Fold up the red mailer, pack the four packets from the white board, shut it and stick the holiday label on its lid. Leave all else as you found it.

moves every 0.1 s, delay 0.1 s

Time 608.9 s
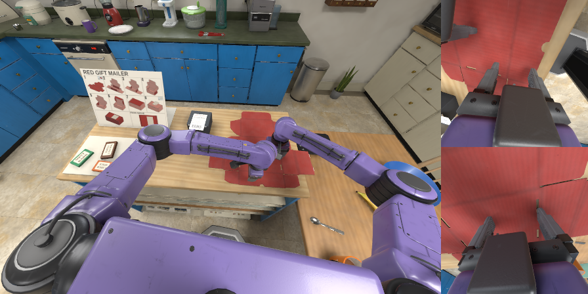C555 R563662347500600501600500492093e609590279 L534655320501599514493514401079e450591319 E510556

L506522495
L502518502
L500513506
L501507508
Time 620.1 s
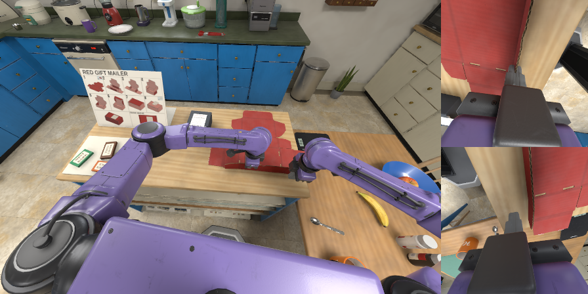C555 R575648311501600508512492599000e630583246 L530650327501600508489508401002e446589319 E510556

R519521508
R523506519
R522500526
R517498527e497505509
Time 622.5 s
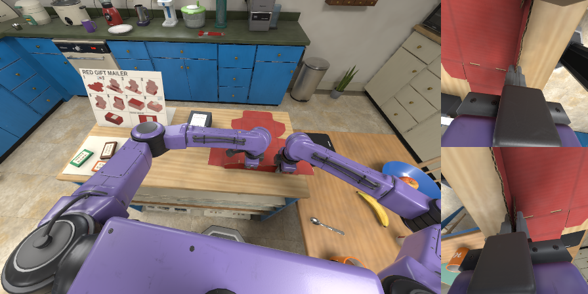C555 R565654324502600508511492599012e623590260 L530650327501600508489508401002e446589319 E510556

hold
hold
hold
hold
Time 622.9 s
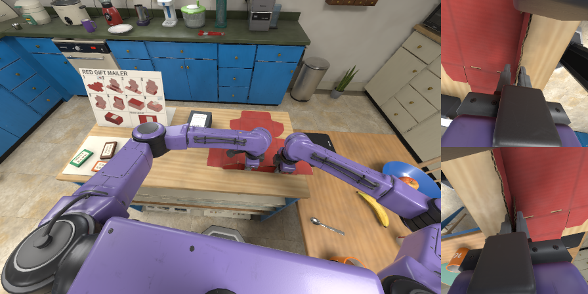C555 R564654324501600508510492599012e622590260 L530651327501600508489508401019e446589318 E510556

L497491497
L492478494
L484471487e483484505
L476477480e475487504
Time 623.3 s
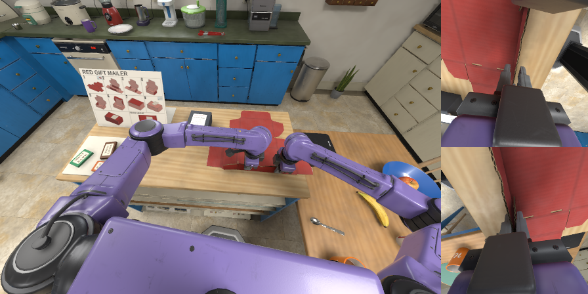C555 R564654324501600508510492599012e622590260 L529647326501600508489508401019e445587319 E510556

L470492475499500500488e471496501
L469507476e470502499
L474523481499500500494e476512496
L483537489e485521494
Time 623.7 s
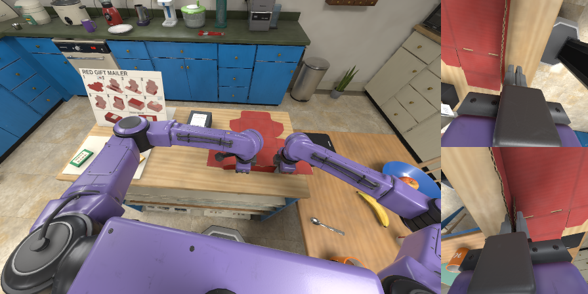C555 R564654324501600508510492599012e623590260 L519644318502600508489508401000e436584320 E510556

L488536499e490522493
L486525509
L483510519
L482502528
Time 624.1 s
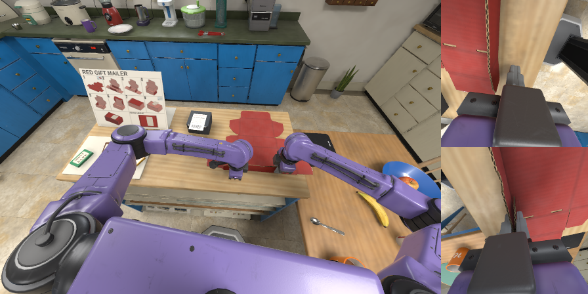C555 R564654324501600508510492599012e622590260 L514655318501600507489507401000e430591317 E510556

L486498530
L492498528e494500499
L501498521500500500519
L509498517
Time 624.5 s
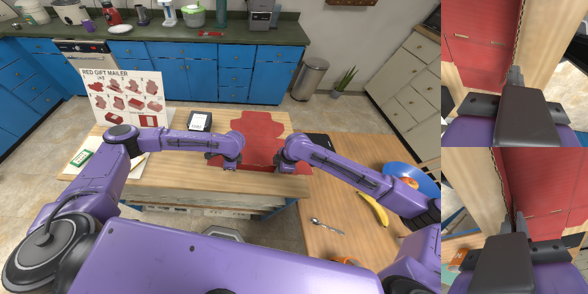C555 R564654324501600508512492599012e623590260 L509655327501600507489507401000e426590317 E510556

L517498512501500500533
L524499508
L529500503500500500509e527503502
L531500501e530504501
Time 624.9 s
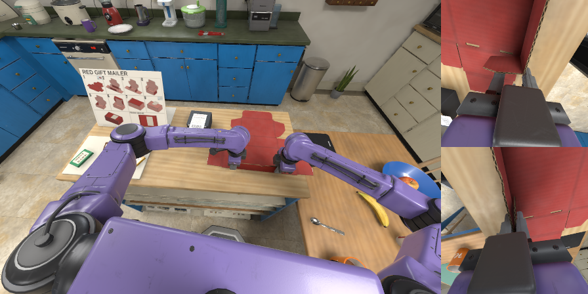C555 R564654324501600508511492599012e623590260 L515655332501600507489507401047e431590318 E510556

L531499498e530503500
L529499495501500500500e529500500
L525500491501500500481e524500499
L519501488e518501499
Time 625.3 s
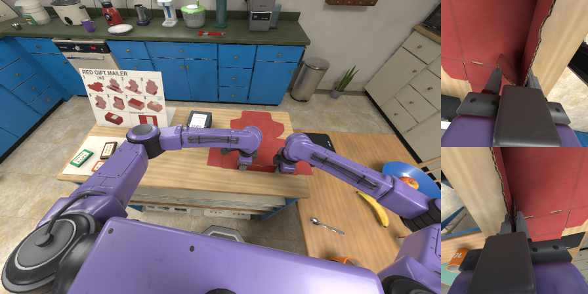C555 R564654324501600508511492599012e622590260 L526655331501600507489507401047e441591318 E510556

L512500490
L506500494
hold
hold
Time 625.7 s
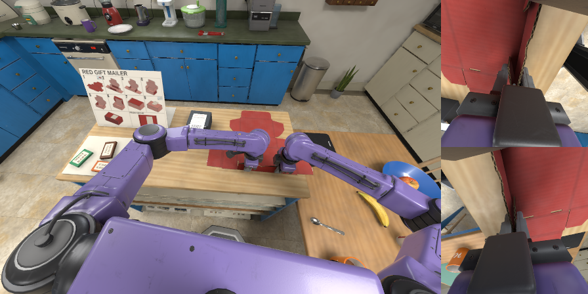C555 R564654324501600508510492599012e622590260 L530654328501600508489508401028e446591318 E510556

L500500500500500500471
hold
hold
hold
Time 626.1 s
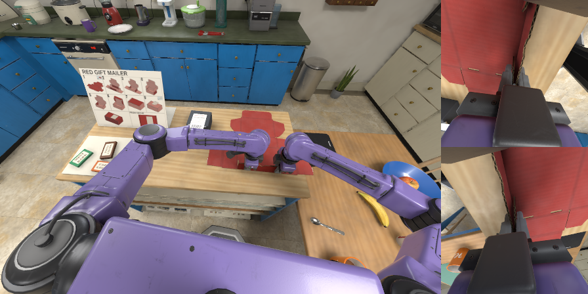C555 R564654324501600508511492599012e622590260 L530654328501600508490508401014e446591318 E510556

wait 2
R499500502 L500500502
R500500504500499500515 L500500505500500500515
R500500510500499500509 L501499510500500500507
R501499515500499500524 L502499515500500500532
R502498518 L502499518
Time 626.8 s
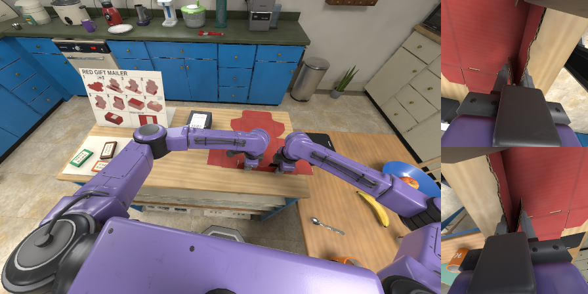C555 R564654326501600507511493599021e621590262 L530654330501600508490508401021e447590318 E510556

R502497517500500500540 L502498517500501500540
R501494509500500500530 L501494509500501500530e502499500
R499488500500500500514 L500487500500500500521e499496501
R499472495e504491498 L499472495e496488503
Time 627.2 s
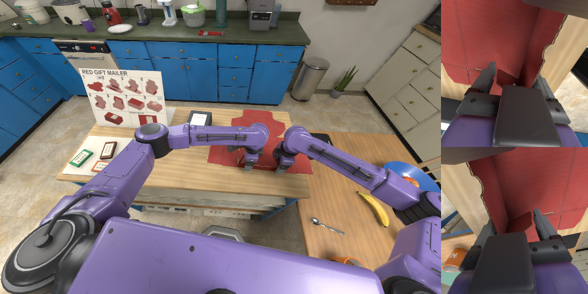C555 R565653330501600507511493599078e620589264 L531654335501600507489507401078e448590318 E510556

R501458496501501499500e505485498 L499458495500498500500e496479505
R503454502500508500500e503482502 L497455502500492499500
R508462509499517500500e501482505 L494462510499483499500
R513477519498530501500e497488509 L490478522498471499500
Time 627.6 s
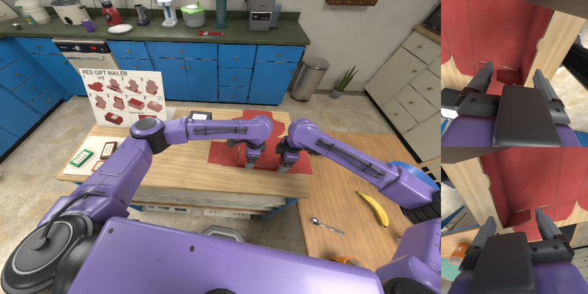C555 R565641330501600508513492599087e621585264 L531642334501600508492508401087e447584320 E510556

R518490527498539502500 L488490531497461499500
R521498532498545502500 L486498536497455499500e499488502
R522501534498547502493 L486501537497452499493e500493501
R522501534498548502500 L486502537497452498500e501495501
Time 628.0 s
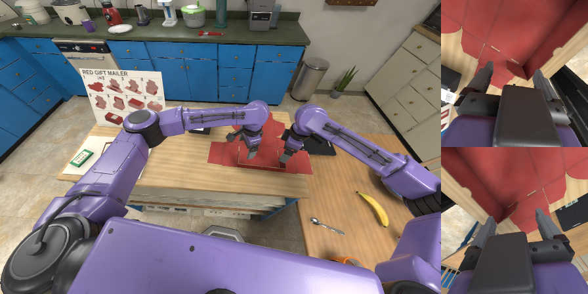C555 R571636338502600505553495585087e620581268 L527636343500600505534505406087e445578320 E510556

R521502533499548502500 L486502537498452498500e500496500
R520506533499546502500 L486506537498454498500e502496500
R519513532499543502500 L487513536498458498500e504503499
R517525531499537502500 L490525534499464498500
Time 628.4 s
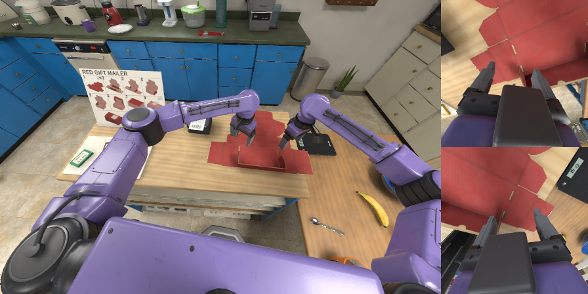C555 R578636350501600501591499541080e615580274 L522637356500600501581501441080e446577321 E510556

R515537530500530502510 L492537532499470498510
R513547528501524503500 L494547530499475497500
R512550526501520503500e476522515 L495548527500480497500
R508536517501513502500e482518511 L496535518501487498500
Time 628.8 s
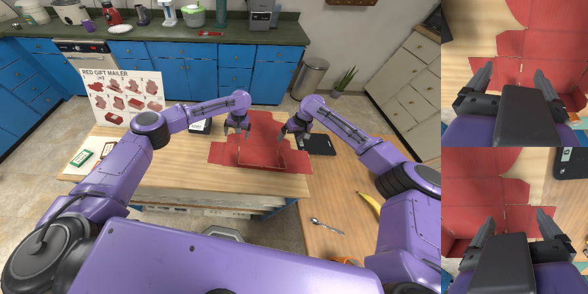C555 R584648360498600500600502501090e608583281 L519648368502600499598498478090e450581319 E510556

R503519508 L498518509501494499500
hold
hold
hold
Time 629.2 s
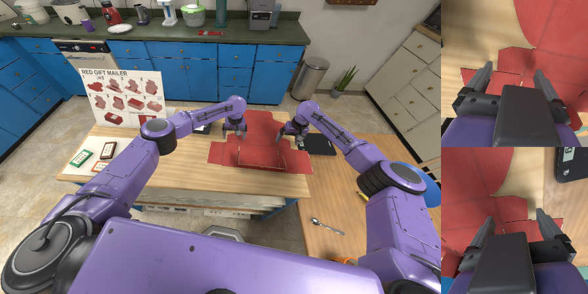C555 R586657365496600500599504490090e603587283 L517657373504600499599496490090e454585318 E510556

hold
hold
hold
L500500499
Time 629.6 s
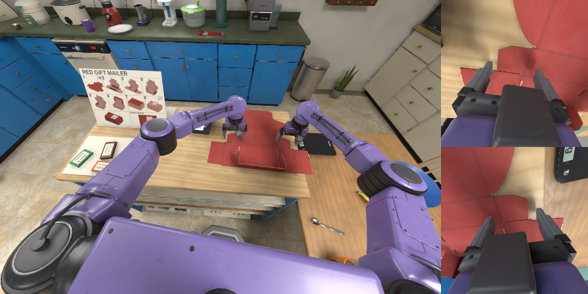C555 R586657365496600501599504490090e604587283 L518657373504600500599496490090e454585318 E510556

L500499497
R500499500500501500500 L500499497
hold
L499499500
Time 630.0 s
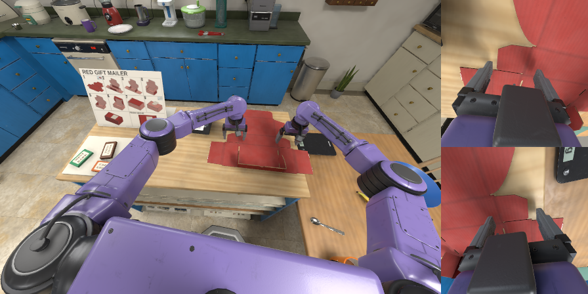C555 R586657365496600501599504489090e604587283 L518657372504600500599496490090e453585318 E510556

hold
hold
hold
R497507504500501502500 L500507506500501498500
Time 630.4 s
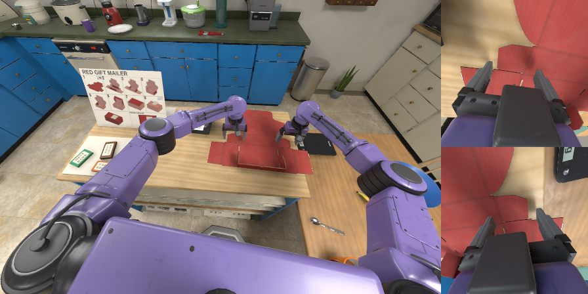C555 R586657365496600501599504489090e604587283 L518657372504600500599496490090e453585318 E510556

R495514508500502503500 L500514511500502497500
R494516507 L501516511500502497500
R496513505 L503512506
R495507501501500500500 L505507501
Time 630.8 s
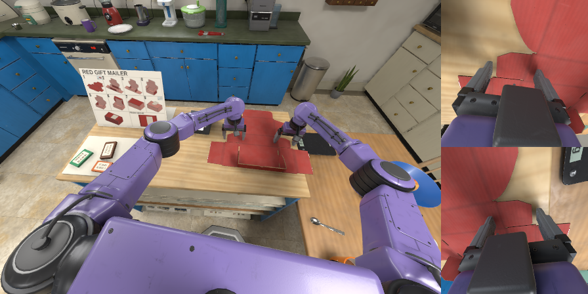C555 R584661367493600501599507487090e600589285 L518661375507600500599493488090e456587317 E510556

R493503500 L508503498
R490503501 L511503498
R489503502 L513503498
R491501502 L510501499
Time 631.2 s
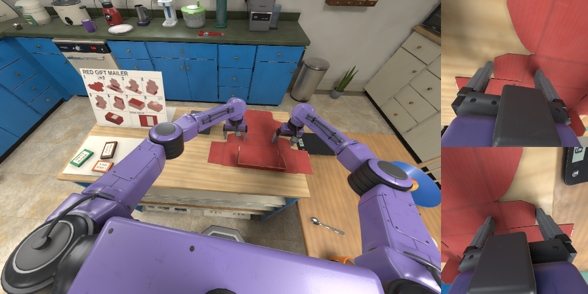C555 R583661368495600501599505488091e600589286 L520661375506600500599494488091e460587317 E510556

R493499502 L507500500
R493496502 L507495499
R493491501 L507491499
R492486501500500503500 L508485498499501496500e495497502
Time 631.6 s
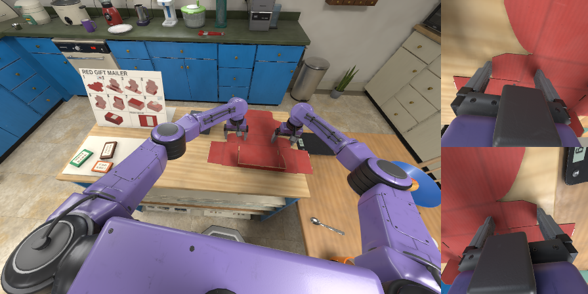C555 R582661367496600501599505487092e599589286 L520661375505600500599495488092e461587316 E510556

R490482500500500504500e503497498 L509482497
R488481501501499505500 L511481496499500495500
R489484501501499505500 L510485496499500495500
R500496500 L500497498
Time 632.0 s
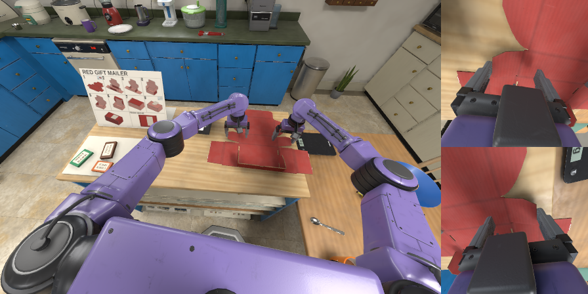C555 R581654368493600502599507488092e601587286 L521654375508600500599492487092e459585317 E510556

R511510499500500504500 L490510500
R513521498 L487521501
R509523499 L492522502
R497514500501500503500 L502514500500500497500
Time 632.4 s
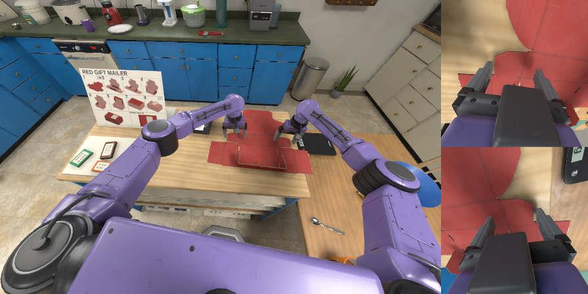C555 R584658367490600501599510488090e601588285 L518658375510599499599490487090e455586318 E510556

R491505501501500504500 L509505498500500496500
R491499501 L509499498
hold
R497500501 L504500500
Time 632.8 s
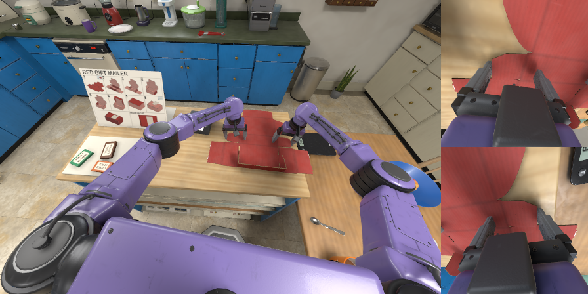C555 R582660368487599502598513488091e601589285 L520660375513599499598487487091e455588318 E510556

hold
hold
R496494501501500504500 L504494500499500495500
R495488502501499507500e503501498 L505488499499500492500
